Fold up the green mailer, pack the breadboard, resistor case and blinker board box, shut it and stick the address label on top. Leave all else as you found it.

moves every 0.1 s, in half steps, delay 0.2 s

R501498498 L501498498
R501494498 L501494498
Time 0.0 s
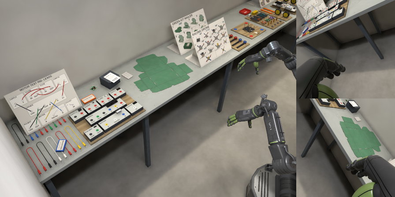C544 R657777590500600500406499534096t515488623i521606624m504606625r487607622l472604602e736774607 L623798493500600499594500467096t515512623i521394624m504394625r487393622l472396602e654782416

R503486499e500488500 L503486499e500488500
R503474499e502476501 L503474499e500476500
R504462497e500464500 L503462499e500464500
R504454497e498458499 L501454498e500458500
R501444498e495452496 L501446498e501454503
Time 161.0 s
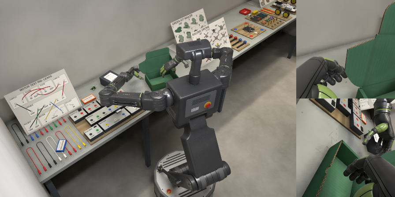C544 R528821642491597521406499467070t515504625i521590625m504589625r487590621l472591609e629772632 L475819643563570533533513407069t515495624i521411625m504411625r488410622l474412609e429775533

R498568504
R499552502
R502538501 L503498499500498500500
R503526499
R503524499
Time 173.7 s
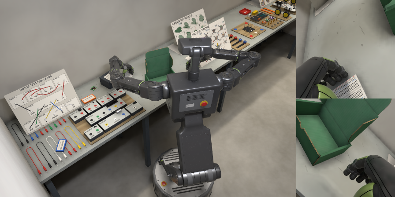C544 R575813642500600500424500565075t515502624i521592626m504592625r487593621l472593608e667766607 L447841668500600500430500429069t515494624i521410626m504410625r488411622l473411609e440782580

Lt501484499i499507500m500505500
Lt501485499i500507500m500505500r500505500l500503500
Lt501487499i500508500m500506500r500504500l499501499
Lt500492499i500509500m500507500r500508500l499503499
Lt500491499i500510500l499502498
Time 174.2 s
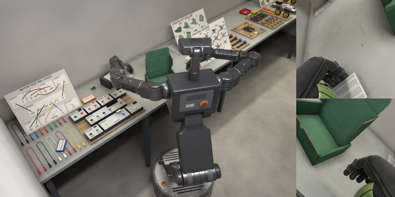C544 R575813642500600500424500565075t515502624i521592626m504592625r487593621l472593608e667766607 L447841668500600500430500429053t516482624i521415625m504414625r488415622l474417611e440782581

Lt500489498i500510499r500501500l499502498
Lt500488498m500505500r500501499l499501499
Lt500487498
hold
hold
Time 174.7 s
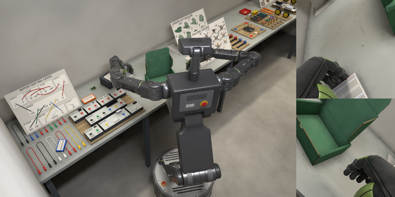C544 R575813642500600500424500565075t515502624i521592626m504592625r487593621l472593608e667766607 L447841669500600500430501429051t516483624i521417625m504417625r488418622l472421609e440783581

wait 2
L498484495
L499460493
L502434490500498500500
L507422481500496500500
L516426461502490501500
L526438441500484500500
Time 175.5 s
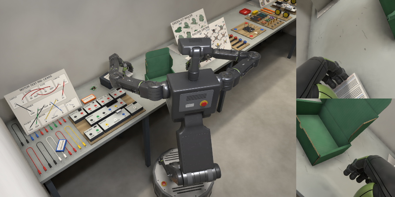C544 R574813642501600500424501565075t515502624i521592626m504592625r487593621l472593608e667766607 L447834667500600500430500428051t515483624i521417625m504417626r488419621l472421609e438779579

L531452424501480498500e454470414
L538462414501478498500
L541466409499476497500
L543468410499474497500
L545472415498474499500
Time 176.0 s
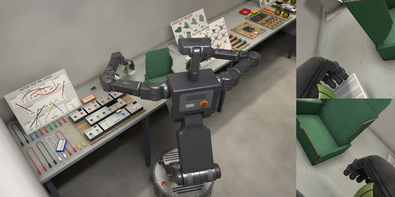C544 R574813642501600500424500565075t515502624i521592626m504592625r487593621l472593608e667766607 L453819651499600501442500418051t515483624i521417625m504417626r488419621l472421609e427771559

L552474423498472499500
L563482437498470499500
L573492448499468497500
L580498456499466497500
L584500462498466499500
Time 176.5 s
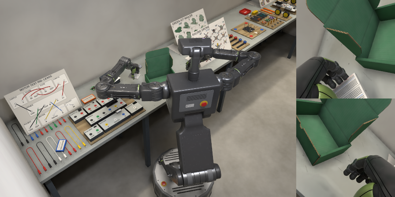C544 R574813642501600500424500565075t515502624i521592626m504592625r487593621l472593608e667766607 L466813630499600500466500406051t515483624i521417625m504417626r488419621l472421609e423768540

L586502468498466499500e510500562
L583504475498464499500
L581504496500464500500
L580508518501464498500
L580512538501464498500
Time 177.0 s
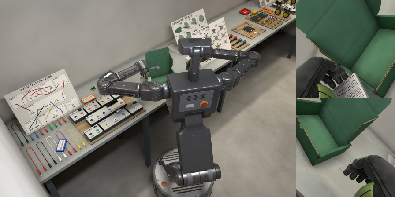C544 R574813642501600500424501565075t515502624i521592626m504592625r487593621l472593608e667766607 L488814621500600500497500400051t515483624i521417625m504417626r488419621l472421609e425768552

L577512552498464499500
L571514560498470499500e585508611
L565518564500476500500
L553522571502484501500
L538522573502492501500
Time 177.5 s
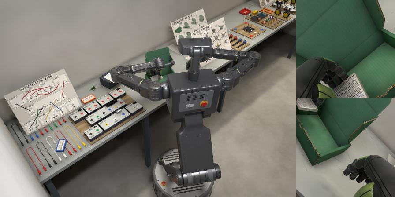C544 R575813642501600500424500565075t515502624i521592626m504592625r487593621l472593608e667766607 L509817632500600499529499404051t515483624i521417625m504417626r488419621l472421609e442772586

L520514547
L504504515
hold
hold
hold
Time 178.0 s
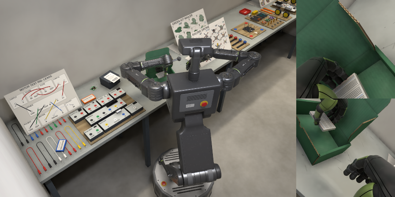C544 R575813642500600500424500565075t515502624i521592626m504592625r487593621l472593608e667766607 L518822647500600500537500407051t515483624i521417625m504417626r488419621l472421609e455775597

hold
Lt502487498m500505499r500502500
L498498499
hold
hold
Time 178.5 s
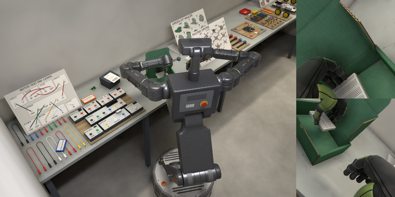C544 R575813642500600500424500565075t515502624i521592626m504592625r487593621l472593608e667766607 L518822647500600500537500407051t515483624i521417625m504417626r488419621l472421609e454775596

hold
L497540496
L495576496500502500500e498538490
L495578496e500536491
L497556496t499486498e501528494
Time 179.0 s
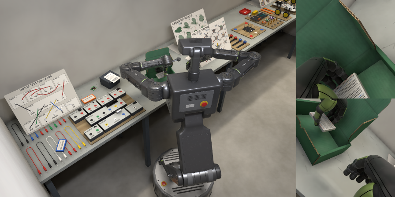C544 R575813642500600500424500565075t515502624i521592626m504592625r487593621l472593608e667766607 L517825647500600500537500407051t516483624i521417625m504418625r488420621l472421609e454777596

L500540496e502522496
L501526498t499488498e503512499
L501512498t500489499i499507500m500504499
L499502497t500492499i500505500m500503499
Lt500497500i500502500m500501500r500501500
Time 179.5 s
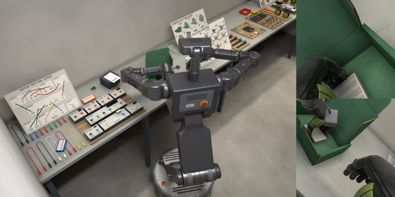C544 R575813642500600500424500565075t515502624i521592626m504592625r487593621l472593608e667766607 L517840647500600500536500407051t516483624i521418625m504418625r488419621l472421609e455784595

Lt500501500i500499500m500499500r500499500l500499500
Lt500502500i500498500m500498500r500498500l500498500
Lt500501500
L498498499t500502500i500497500m500497501r500497500l500497500
L498496499t500508500i500494500m500493501r500494500l500494500
L498492499t500510500i500495500m500491500l500493500
L499490497t500507500i500499500m500492500
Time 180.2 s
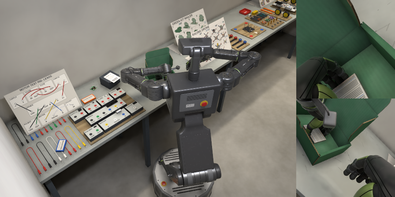C544 R575813642500600500424500565075t515502624i521592626m504592625r487593621l472593608e667766607 L517841646500600500536500407056t516486624i521415625m504416625r488417621l472418610e455784595

Lm500500499l501498500
Lm500503500l500498499
Lm500504500
hold
R499496497500502500500i500501500m500501500l500501500 L500494500t499502500i500498500m500499500r500497500l499495499
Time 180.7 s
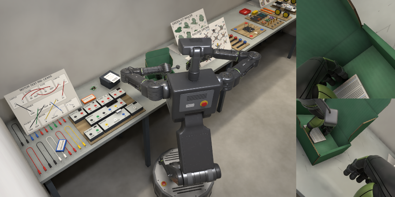C544 R575813642500600500424500565075t515502624i521592626m504592625r487593621l472593608e667766607 L517840646500600500536500407068t516494624i521412625m504411625r488412621l473412609e455784595

R504488497500516500500 L500480500
R509478500500530500500t500499500i500501500r500501500 L499462497t500503500i500497500m500498500l499495498
R512474499500536500500m500501500l500502499 L499446497
R510474498501536498500t500499500i500501500 L497436496t500501500m500499500
R510476498501536498500r500501500 L493432492l501501500e495464502
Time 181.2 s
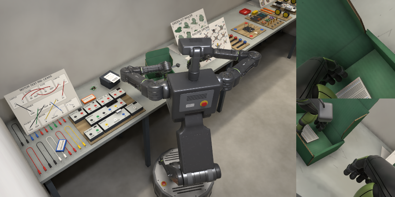C544 R576810642500600500434500575076t515501624i521593626m504593625r487593621l473593608e667765607 L517834647500600500536500407072t515497625i521410625m504410625r488409621l472408608e454782595

R512476499500536500500t500499500i500501500m500501500 L486430487500498500500m500499500r500499500l501501501e490462498
R512474499500534500500l499503499 L477430478500494500500e478460490
R510474498501534498500t500499500i500501500m500501500r500501500 L468434469500492500500t500501500i500499500m500499500
R511476496501536498500 L461440461500492500500l499498499
R510472498501536498500t500499500i500501500m500501500r500501500l500502499 L455442459500490500500m500499500r500499500
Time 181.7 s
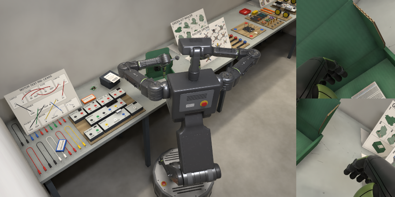C544 R579804642500600500463500593079t515500624i521594626m504594625r487594621l473594608e665762609 L513816643500600500538500408073t515497624i521409625m504409625r488408621l473408608e451772594

R510474498500536500500 L453446458498490499500
R510474498500536500500t500499500i500501500m500501500r500501500e481474513 L456444457498490499500m500499500e465458466
R512476499501536498500e480476515 L456444457499490502500l500499500e468440460
R512476499501534498500l499502499 L460446459499490502500e470444459
R505486498500520500500 L475468473
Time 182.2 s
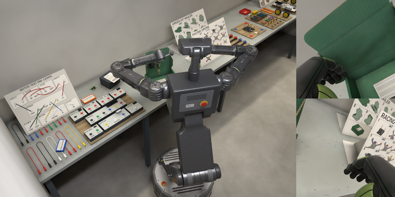C544 R582797642500600500496500600081t515498624i521595626m504595625r487595621l473594607e661758612 L502801632500600500547500412075t515498624i521408625m504408625r488408621l472406607e442764586

L492488489
hold
L502498501
R501498498
hold
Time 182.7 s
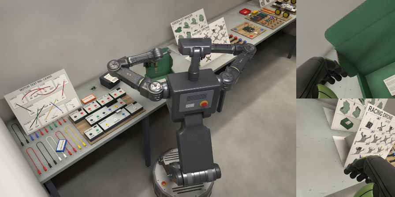C544 R584795643500600500509500600082t515498624i521595626m504595625r487596621l473593608e658755614 L497795627500600500550500413075t515498624i521408625m504408625r488408621l472406607e438757580

hold
R500498496
L503498499
hold
hold
L499498497
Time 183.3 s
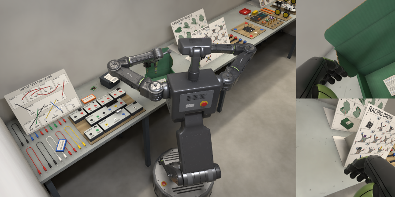C544 R584795642500600500509500600082t515498624i521595626m504595625r487596621l473593608e658755614 L497795628500600500550500413075t515498624i521408625m504408625r488408621l472406607e438757580

B500501502
B499504509
B499509518
B498514528
R493496497 B497519537
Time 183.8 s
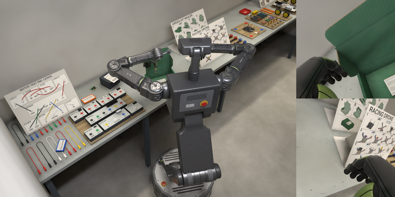C544 R582795642499600500508500600082t515498624i521595626m504595625r487596621l473593608e656755615 L496795627500600500551500414075t515498624i521408625m504408625r488408621l472406607e437757579

B496523545
B495526553
B495529559
B494532566
B493535571
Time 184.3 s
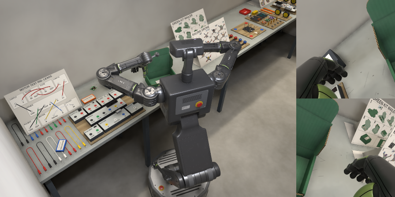C544 R555795641500600500493500600082t515498624i521595626m504595625r487596621l473593608e633755625 L472795613500600500563500422075t515498624i521408625m504408625r488408621l472406607e421757556

B492537575
B492539578
B492540580
B492540581
B492539580
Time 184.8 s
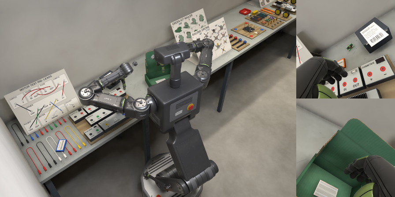C544 R508795628500600500466500594082t515498624i521595626m504595625r487596621l473593608e587755633 L436795578500600500582500442075t515498624i521408625m504408625r488408621l472406607e402756510

B492538579
B493537576
B493536572
B494534567
B494531562
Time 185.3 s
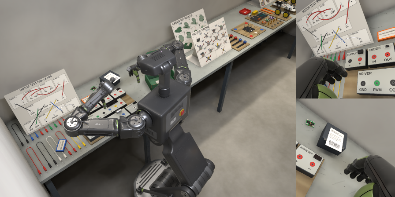C544 R462795599500600500440500580082t515498624i521595626m504595625r487596621l473593608e536755628 L408795530500600500595500469075t515498624i521408625m504408625r488408621l472406607e397756456

B495527555
B496523547
B497519539
B497515530
B498510521
